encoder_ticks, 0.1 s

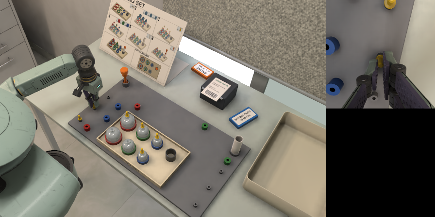R joints -89 101 72 115 73 101 146, 587 212 47, 0 0 -100, -10 100 0, 7. Torso joints 598. Base. Camera 59 -514 1044, 52 37 -77, 59 -81 0
1031,3193,2873,3353,2873,3199,3708,7,598,0,0,2048

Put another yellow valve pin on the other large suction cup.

1031,3198,2866,3349,2866,3203,3708,0,599,0,0,2048
